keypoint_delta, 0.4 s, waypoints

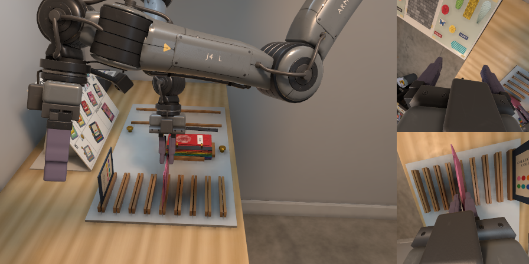R -67 563 871, -1 94 -34, -100 0 1, 14. L -201 319 472, -11 93 -36, -30 31 90, 94. Base. Camera 1496, 2 48 88, 100 -4 0

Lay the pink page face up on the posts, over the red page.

R500498500485500500514500500 B500500500
